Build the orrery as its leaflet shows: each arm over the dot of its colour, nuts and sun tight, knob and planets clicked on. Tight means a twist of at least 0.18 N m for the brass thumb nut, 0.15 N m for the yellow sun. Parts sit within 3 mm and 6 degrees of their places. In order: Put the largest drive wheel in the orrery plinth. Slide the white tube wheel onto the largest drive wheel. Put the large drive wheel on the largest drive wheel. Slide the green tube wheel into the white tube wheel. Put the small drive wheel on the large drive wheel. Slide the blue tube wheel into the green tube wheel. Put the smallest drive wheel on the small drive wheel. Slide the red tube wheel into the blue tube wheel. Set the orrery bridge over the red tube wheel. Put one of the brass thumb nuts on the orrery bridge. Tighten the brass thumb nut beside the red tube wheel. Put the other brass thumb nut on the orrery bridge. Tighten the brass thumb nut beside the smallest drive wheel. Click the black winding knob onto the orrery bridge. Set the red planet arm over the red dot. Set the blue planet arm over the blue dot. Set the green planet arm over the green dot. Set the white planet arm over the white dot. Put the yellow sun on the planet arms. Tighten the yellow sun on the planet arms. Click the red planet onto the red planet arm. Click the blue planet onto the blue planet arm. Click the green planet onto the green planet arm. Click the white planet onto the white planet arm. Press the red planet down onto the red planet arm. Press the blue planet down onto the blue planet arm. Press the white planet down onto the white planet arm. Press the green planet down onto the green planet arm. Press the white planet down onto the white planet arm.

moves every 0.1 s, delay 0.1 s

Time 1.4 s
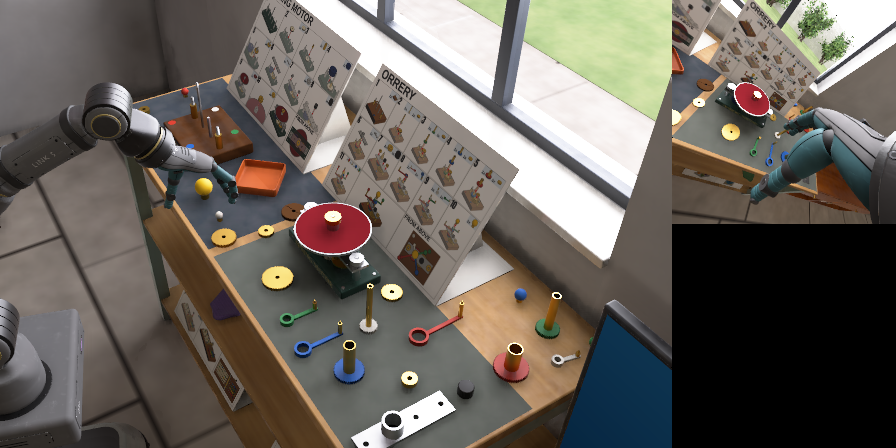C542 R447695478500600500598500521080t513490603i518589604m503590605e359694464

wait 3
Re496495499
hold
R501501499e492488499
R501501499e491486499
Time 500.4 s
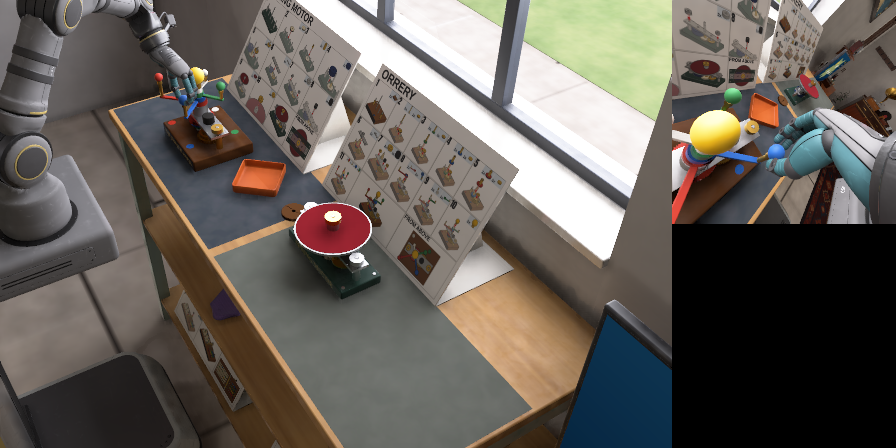C542 R419725601500600500573500432025t512521605i520558606m505559605e381645547

hold
Rt501499500
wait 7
R501490500t500502500i500498500m500498500
R502479503500499500500
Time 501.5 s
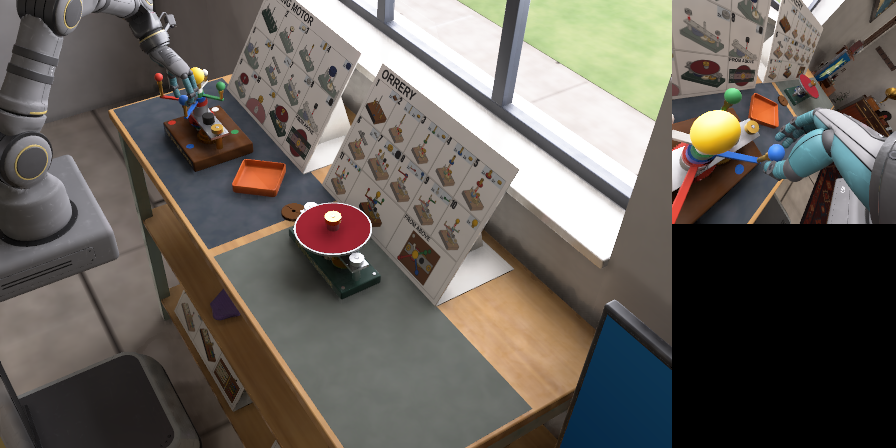C542 R419725601500600500573500432031t513518605i520561606m505561605e381645547

R505465513500495500500
R508459526500490500500
R512464542500484501500
R515476555500480500500
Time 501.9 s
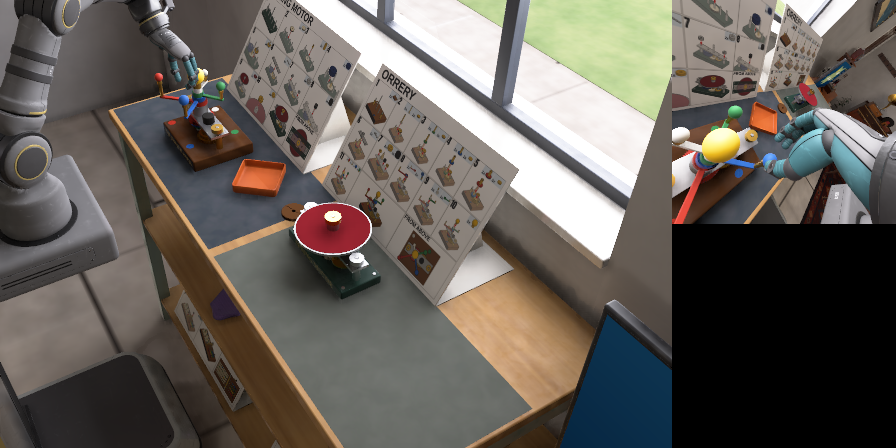C542 R420716605500600500576500435027t513519605i520559606m505559605e381645547

R517496560500479500500
R516512558500480500500
R512524543500484500500
R508527528501489500500
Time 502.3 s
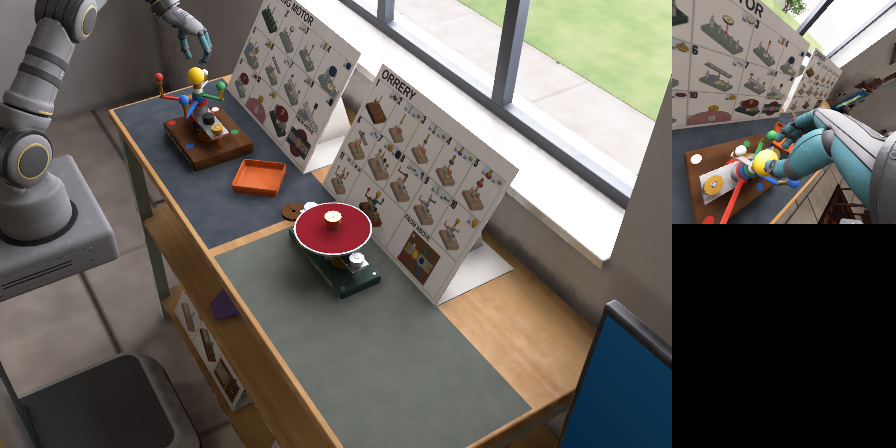C542 R425712624500600499589500455027t513519605i520559606m505559605e384653556

R504521513
hold
hold
hold
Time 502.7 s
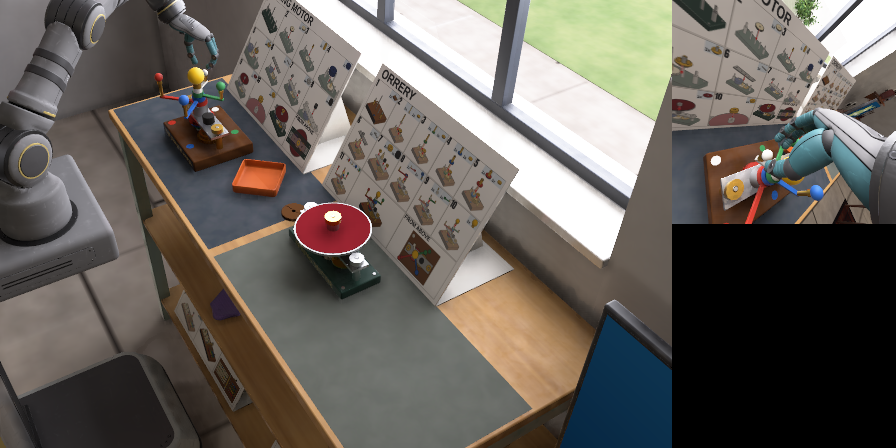C542 R426719630500600500592500462027t513519605i520559606m505559605e385659561

hold
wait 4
R502505499e497501502
R502511499
R502516499
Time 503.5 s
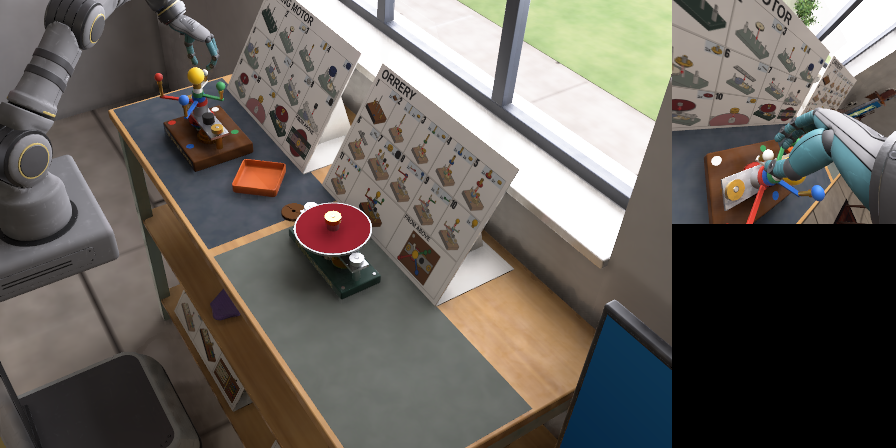C542 R426720630500600500592500462027t513519605i520559606m505559605e385659561

R501516499
R501512499
hold
hold
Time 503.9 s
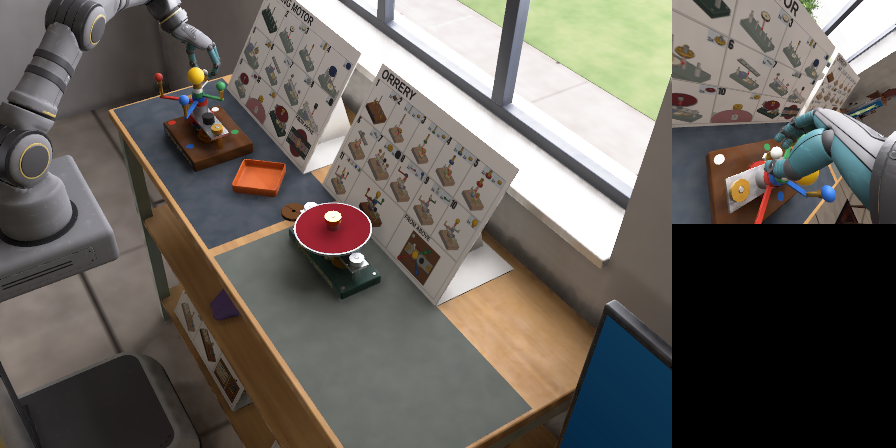C542 R427724630500600500592500462027t513519605i520559606m505559605e385660562

Rt500504500i500495500m500497500
Rt500506500i500493500m500495500
R501500499t500506500i500493500m500495500
Rt500505500i500493500m500495500
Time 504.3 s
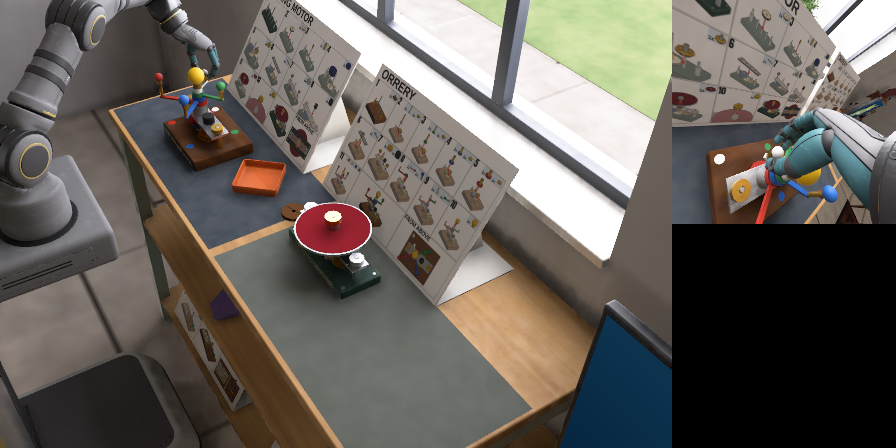C542 R427725630500600500592500462018t513523605i520554606m505555605e385660562

Rt500505500i500493500m500495500
Rt500506500i500492499m500495500
Rt500501500m500495500
Rt500504499i499496499m500499499
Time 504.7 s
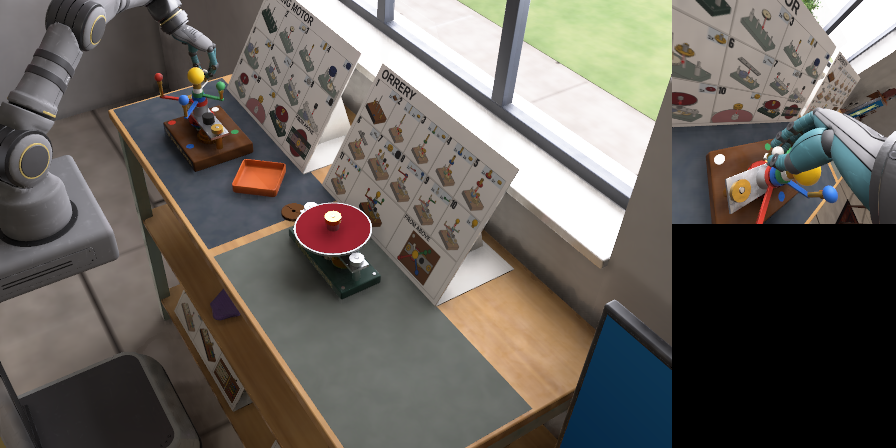C542 R427725630500600500592500462009t513527606i521547606m505550606e385660562

Rt500509497i498496498m500498498
Rt501512496i498496498m500498498
Rm500497498
Ri499495498
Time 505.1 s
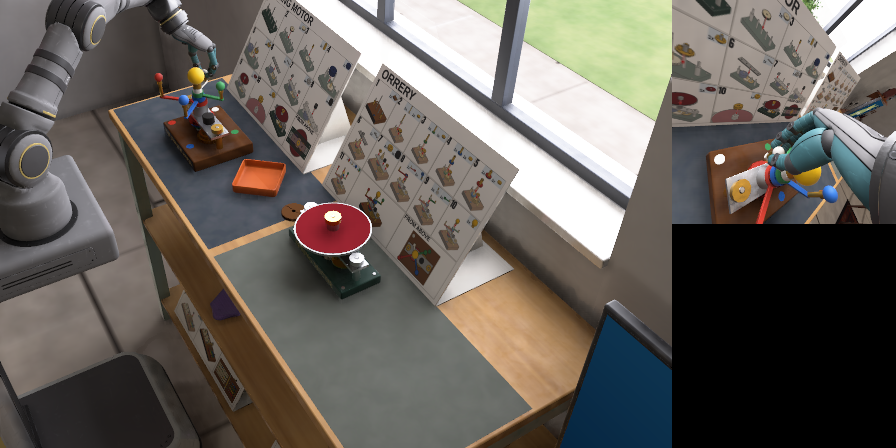C542 R427725630500600500592500462008t513528605i520547606m505551605e385660562

Rt501509497i499494498m500496498
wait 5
R498500500
R497500500
R496500500
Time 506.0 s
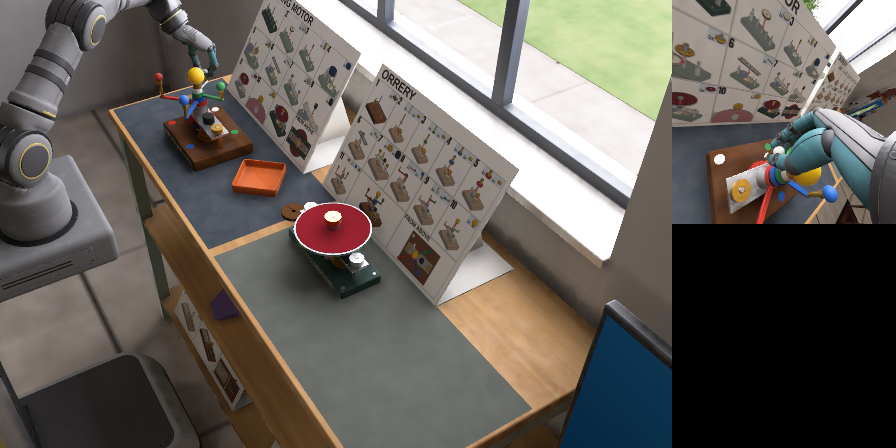C542 R427725630500600500592500462007t513529604i521546606m506551605e385660562

hold
hold
hold
Rt501507498i499496499m499496499
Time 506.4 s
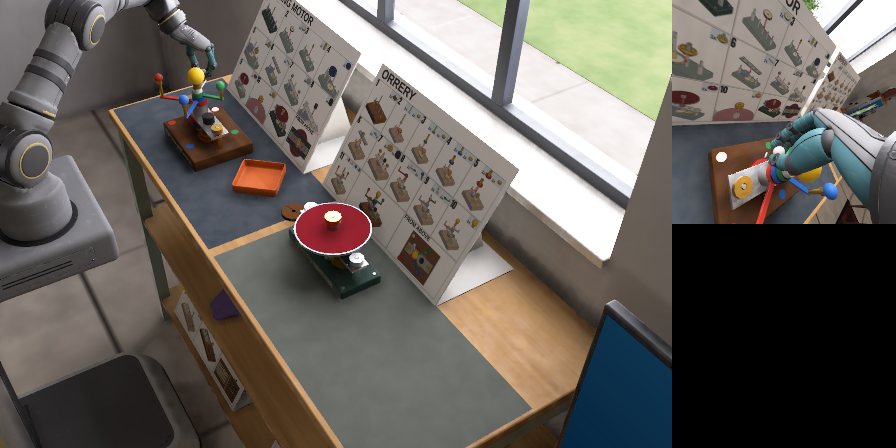C542 R426725630500600500592500462007t513529604i521546606m506551605e384660562

Rt500502500i500499500m500499500
Rt500499500i500501500m500501500
Rt500499500i500501500m500501500
Rt500498500i500502500m500502500
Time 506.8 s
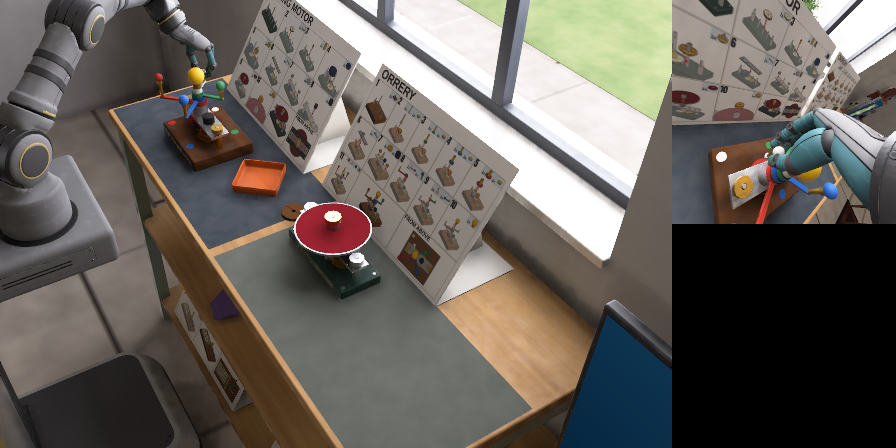C542 R426725630500600500592500462009t512527605i521547606m506551605e384660562

Rt500498500i500503500m500503500
Rt500495500i500507500m500506500
Rt500495500i499509499
Rm500502500
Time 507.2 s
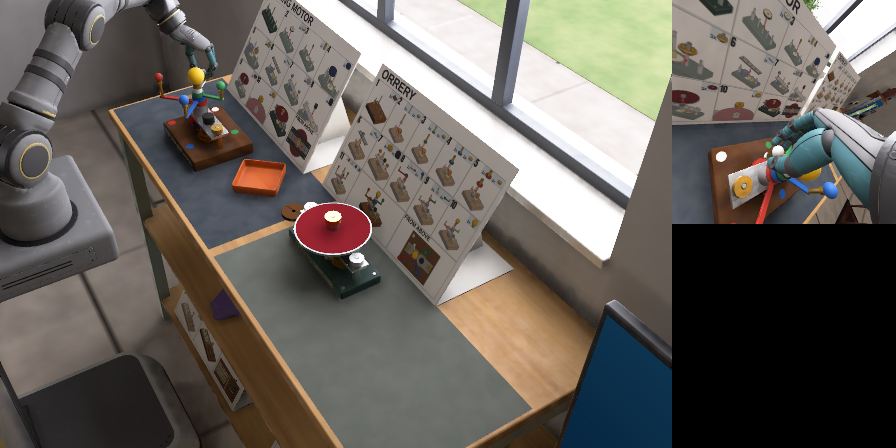C542 R426725630500600500592500462018t512524605i521553606m506556605e384660562

hold
hold
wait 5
R501490499t501496500i500504500m500504500
R502479498500499500500
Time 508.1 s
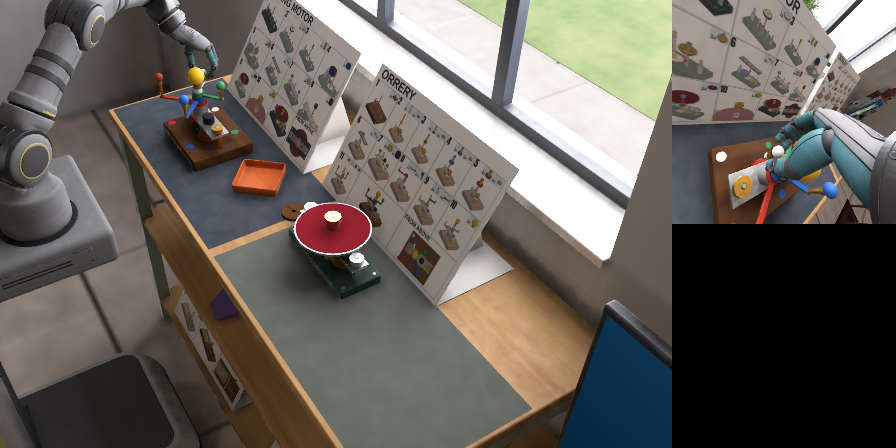C542 R426725630500600500592500462024t512521605i520558605m506557605e384660562

R506464494500495500500m500504500
R510456489500489500500
R514460484500483500500t500499500
R517470481500479500500
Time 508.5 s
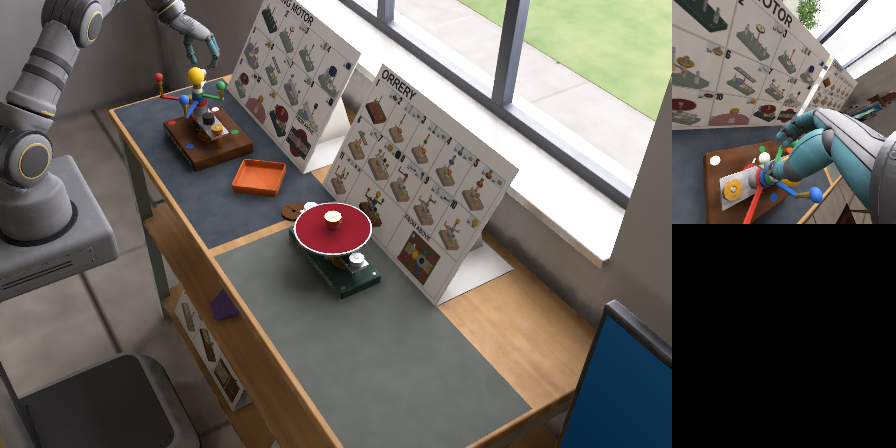C542 R427717629500600500594500466031t513518605i520562605m506562605e384657559

R519485479500477500500
R520496478500476500500
R519508477500476500500
R518517478500478500500
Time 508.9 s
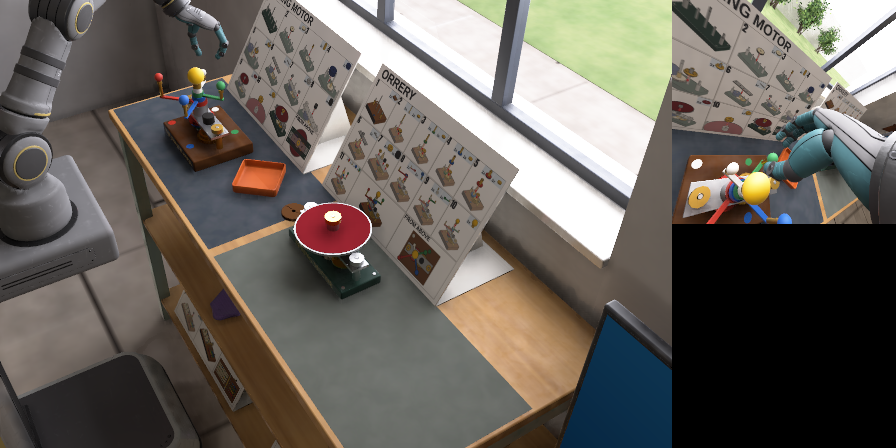C542 R432709623500600500599500489032t513517605i520562605m506562605e384648548

R514524483500483500500
R510526488500488500500
R505520494
hold
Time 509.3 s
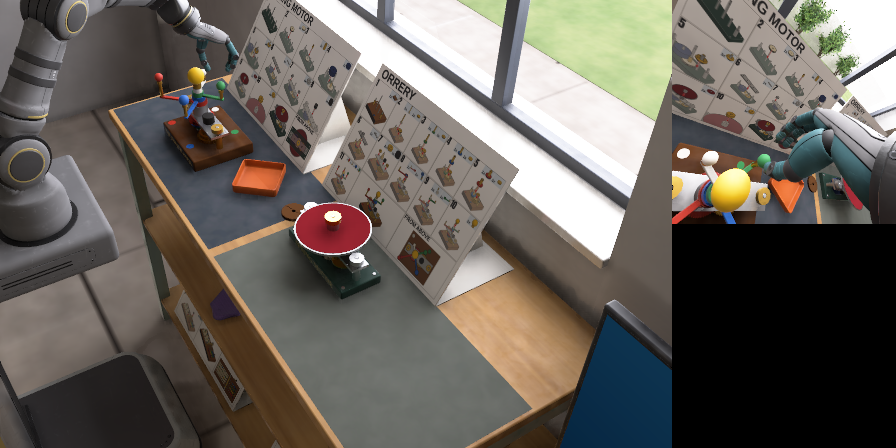C542 R437715617500600500600500509032t513517605i520562605m506562605e385644542

hold
hold
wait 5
R501506498
R501512497
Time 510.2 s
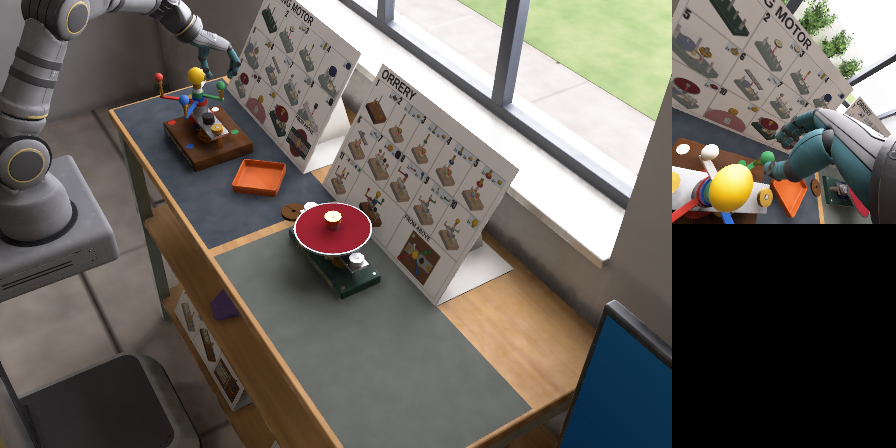C542 R438719616500600500599500513032t513517605i520562605m506562605e385644542

R500516497
R500516498
R500511498
hold
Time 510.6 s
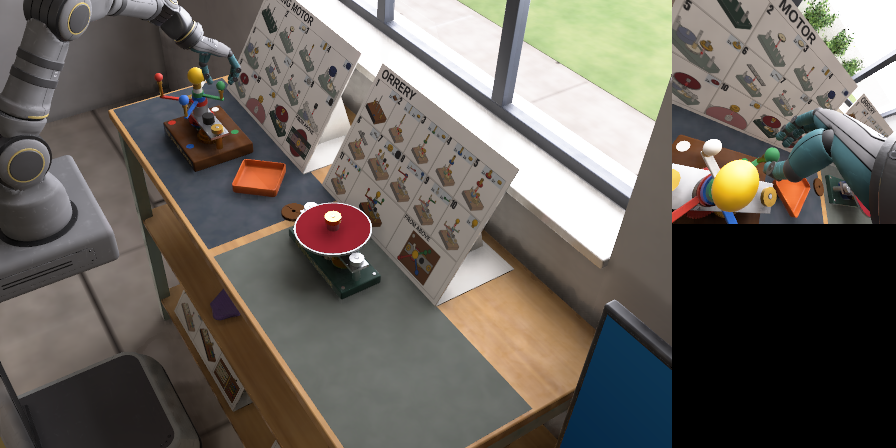C542 R438723616500600500599500513032t513517605i520562605m506562605e386645542

R501502499
Rt500504500i500498500m500497500
Rt500506500i500496500m500495500
Rm500495500
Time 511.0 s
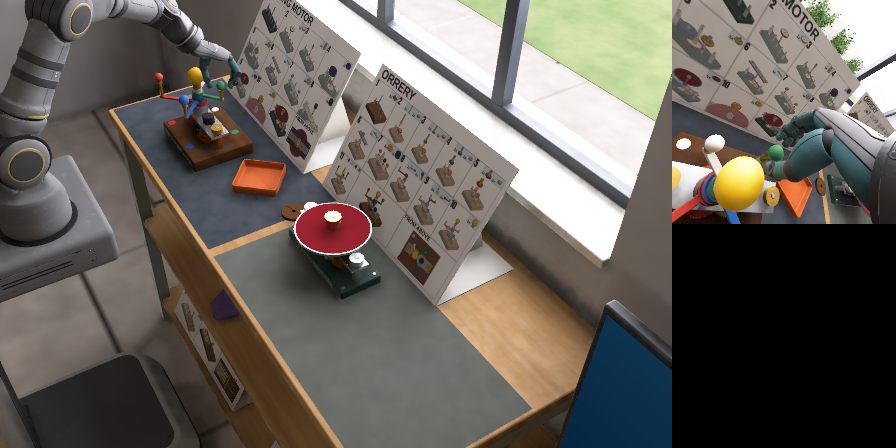C542 R438724616500600500599500513031t513518605i520562605m506561605e386645543

Rt500505500i500496500m500495500
Rt500505500i500496500m500495500
Ri500496500m500495500
Rt499500500i500496500m500495500
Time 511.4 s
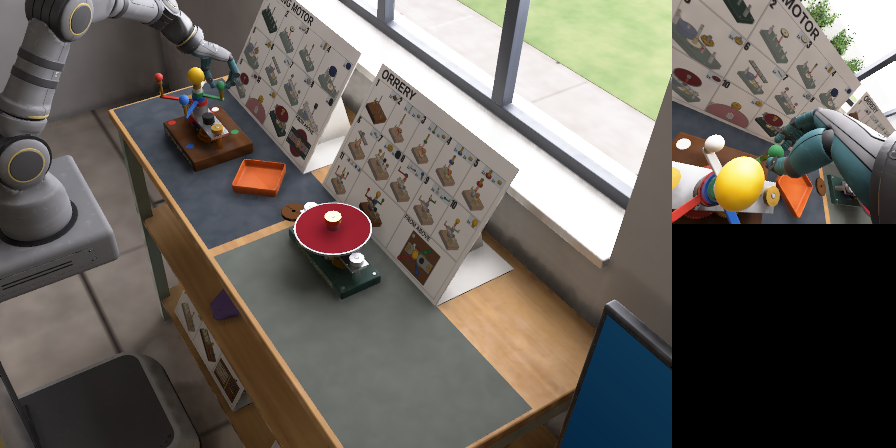C542 R438725616500600500599500513019t513524605i520557605m506555605e386645543

R501500499i500496501m499500500
Ri500496500
Ri500495500m500501500
Rt500505499i499498499m500497499
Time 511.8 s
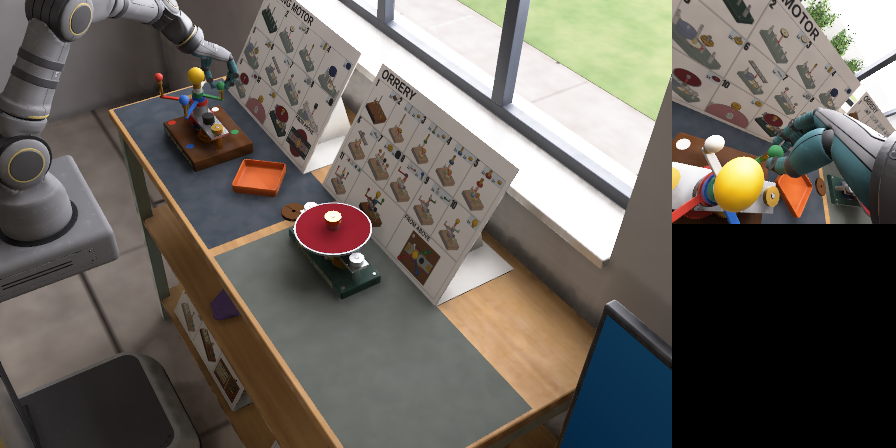C542 R438724616500600500599500513017t513523605i520552606m505553605e386645543

Rt501509498i499497499m500496499
Rt501507498i499499499m500497499
Rt501507498i499498499
Ri499497499m500497499
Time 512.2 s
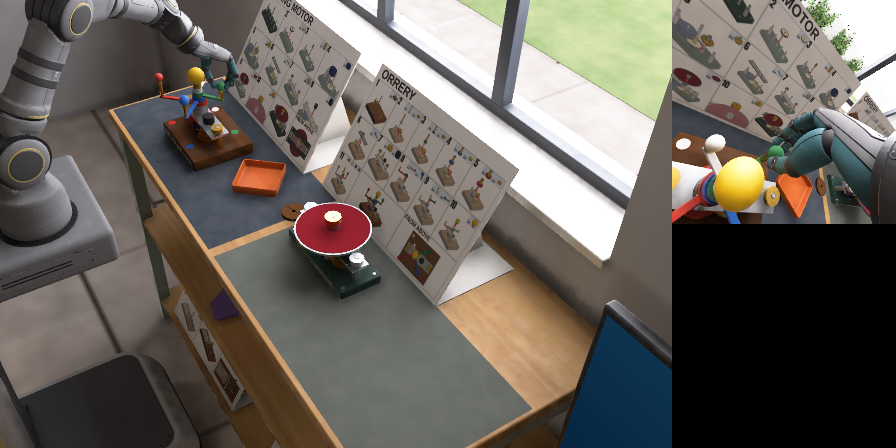C542 R438725616500600500599500513014t513525605i520552605m505552605e386645543

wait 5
R499499502
R498498503
R498498504
hold
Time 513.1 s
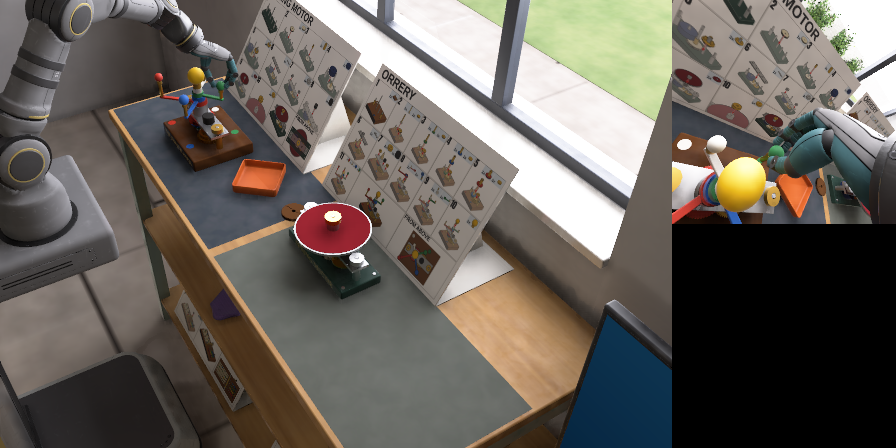C542 R437724616500600500599500512014t513525604i520552605m505552605e386645543

hold
Rt500507498i500496499m500496498
Rt500507498m500495498
Rt500507498
hold
Rm500494498
R500500499
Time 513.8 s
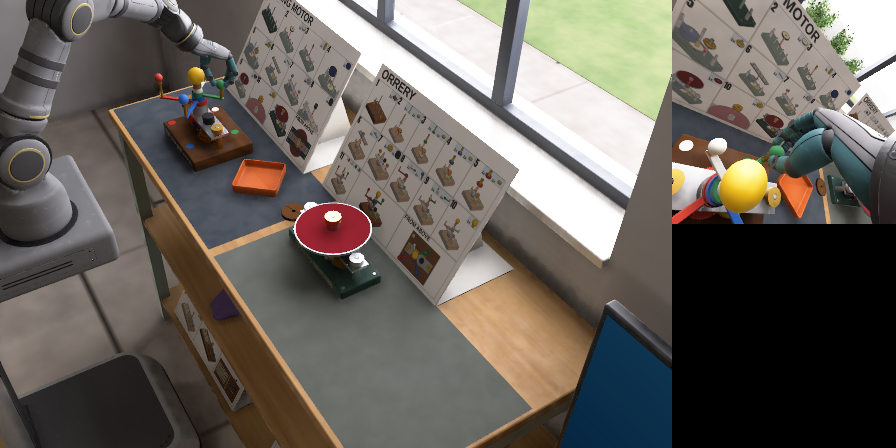C542 R437724617500600500599500513013t512526604i520551605m505553605e386645543

hold
Rt500503499i500498499m500497499
R500500499t499500500i499500500m499500500
Rt500499500i500501500m500501500
Rt500498500i500502500m500502500
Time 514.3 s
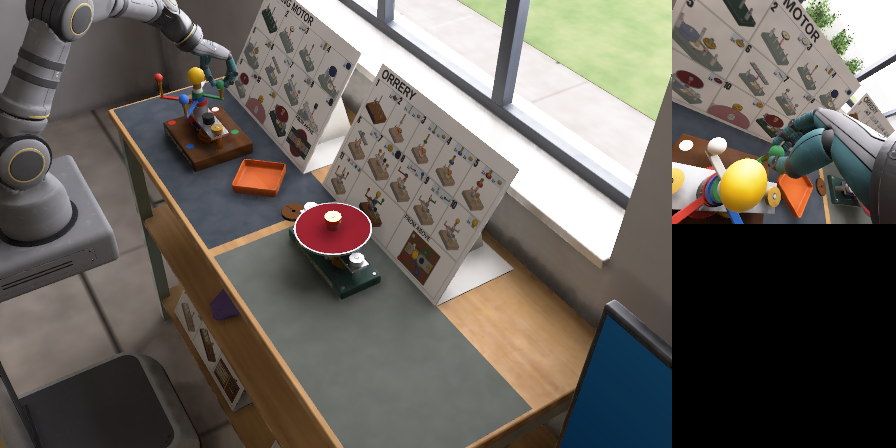C542 R437724617500600500599500513014t512526604i520552605m505554606e386645543

Rt500498500i500502500m500502500
Rt500497500i500503500m500503500
Rt500495500i500507500m500506499
hold
Rt501496500m500502500
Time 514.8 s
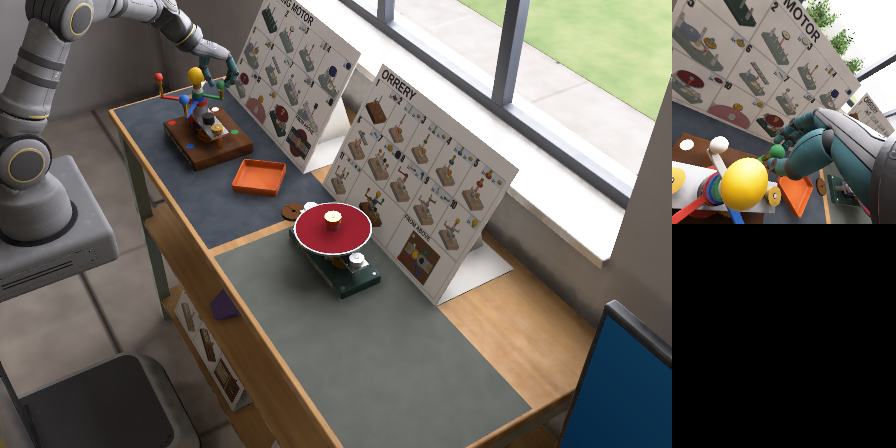C542 R437724617500600500599500513022t512522604i520556605m505558605e386645543

hold
hold
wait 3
R500489499t500504500i500495500m500495500
R499477501
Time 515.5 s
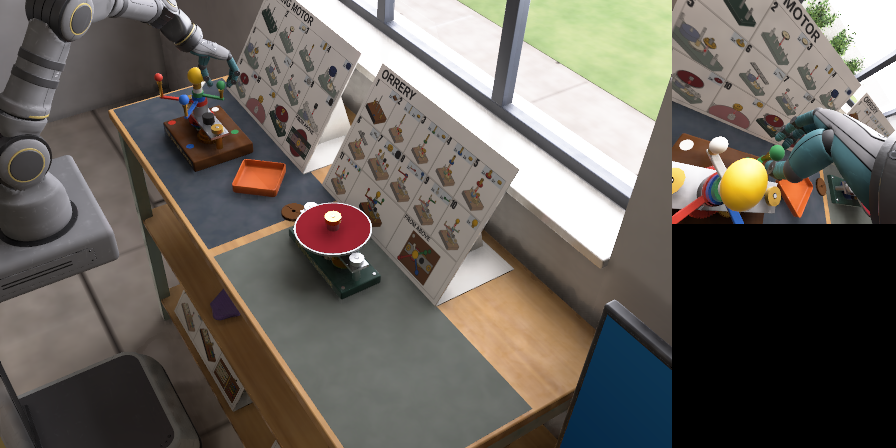C542 R437724617500600500599500513029t513519604i520560605m505560605e386645543

R494460507i500495500m500495500
R487455515t500503501i500495500m500495500
R477474527t500503501i500495500m500495500
R470501534t500504500i500494500m500495500
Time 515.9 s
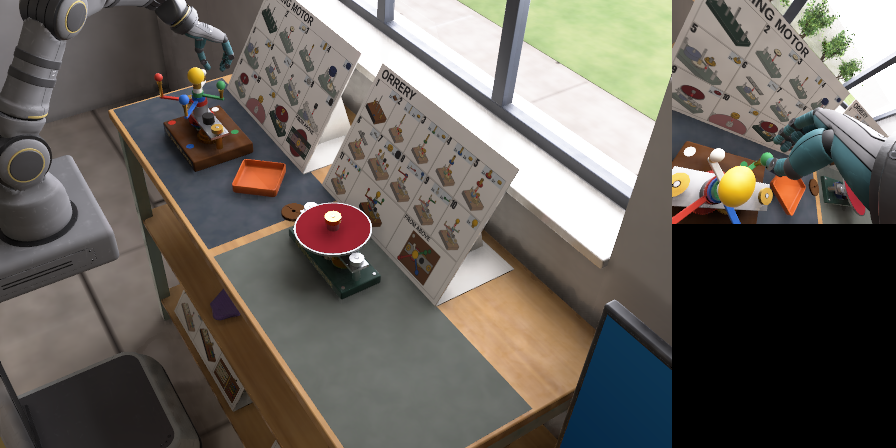C542 R435713619500600500599500512018t513523605i520554605m505553605e385644542

R472523532t500506500i500494500m501495500
R480529524t500506500i499494500m501495500
R489521513t500505500i499494500m500494500
Rt500506500i500494500m500494500
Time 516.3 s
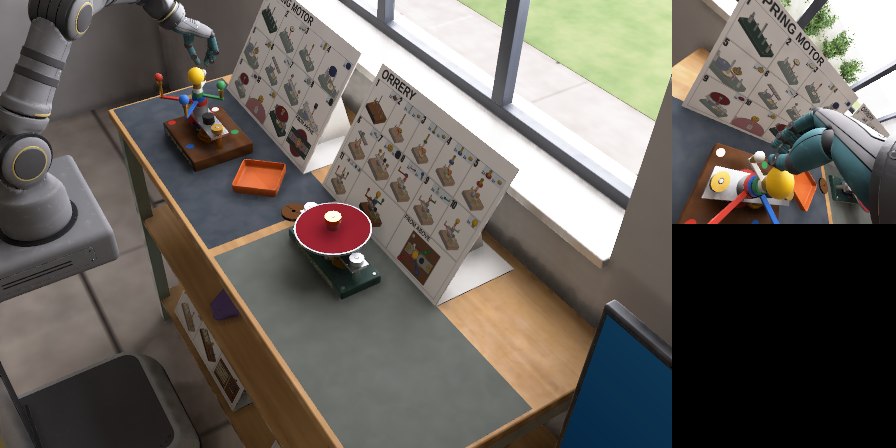C542 R426718629500600500599500512005t513529605i520547606m506547606e385648549

Rt500506500
R500501500t500506500
Rt500504499i499497499m500497499
Rt500505498
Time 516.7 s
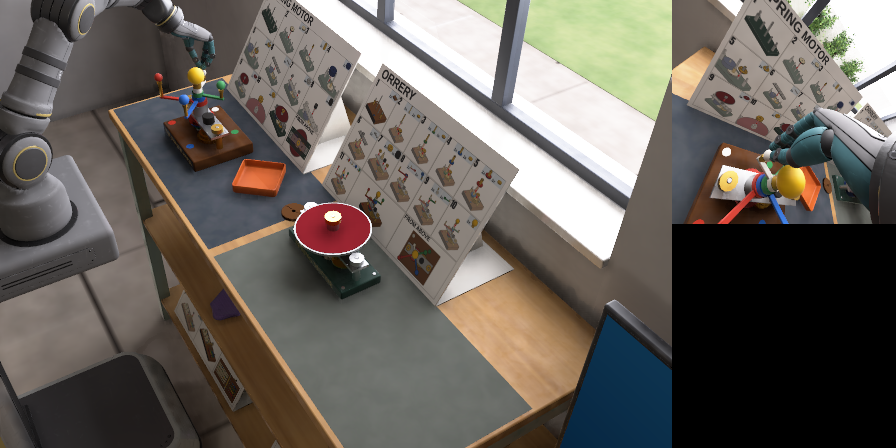C542 R426720630500600500599500512000t513534605i521542606m506542606e385649550

Rt500503499i499499499m499499499
R501502499i499498499m499499499
R501505499t500504499m499498499
R501508499t500505498m500498499
R500508499
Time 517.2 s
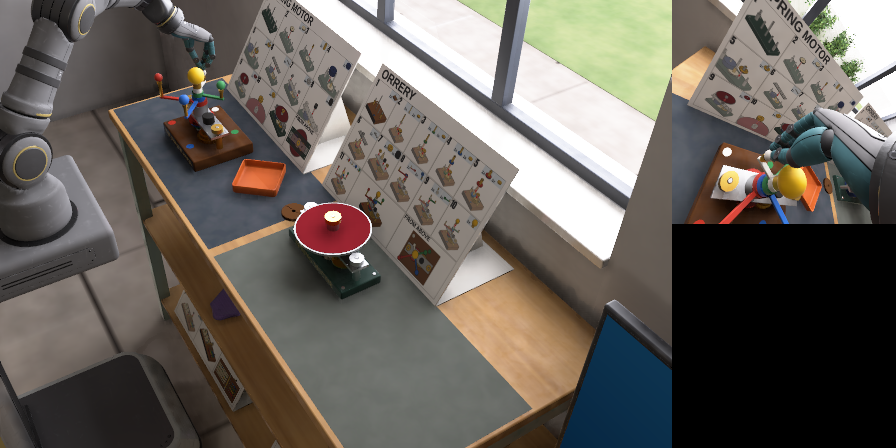C542 R426721630500600500599500513000t513535605i520542605m505542605e385649550

R500506499
R500504499t501508497i499496498m500497498
R500501499t501513496i498494498m499495498
R500498499t501514495i498493498m499495498
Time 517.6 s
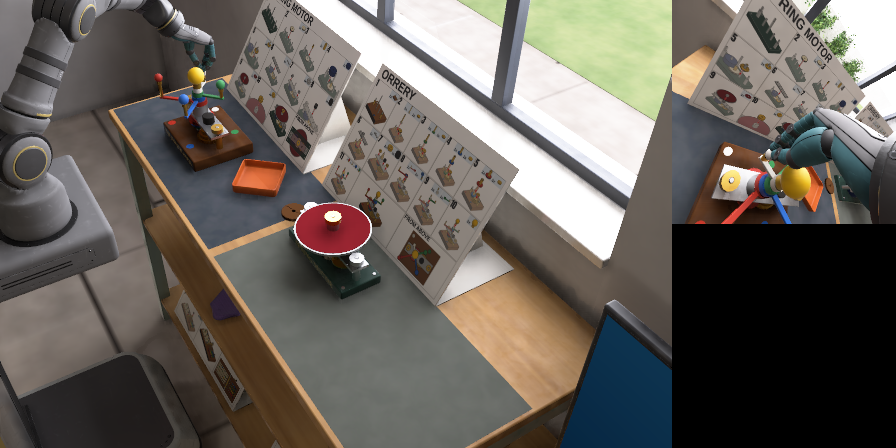C542 R426722630500600500599500513000t513535604i520542605m505541604e385650551

R501495499i498492497
R501493499t501507497i499495498m500497499
Rt501506498i499497499m501498499
Rt501507497
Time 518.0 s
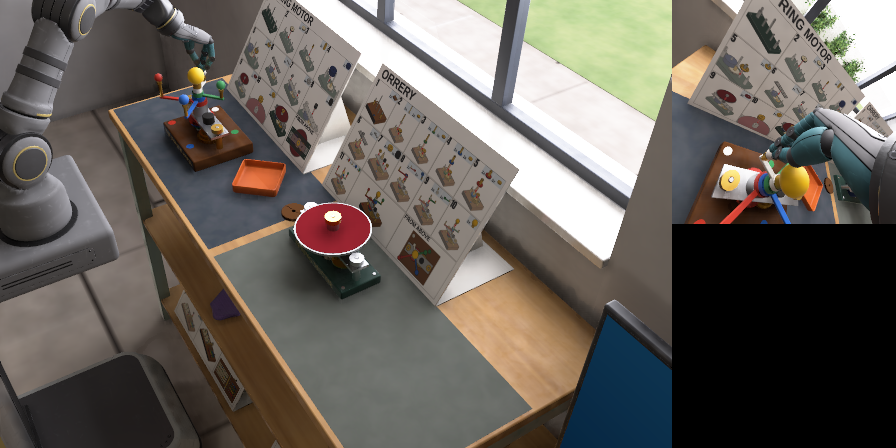C542 R426721630500600500599500513000t512537604i520540605m504541605e385649550

R501498500m500497498
Re497498501
Rt501509497i499496498m499496498
Rt501511496i498495498m500496498
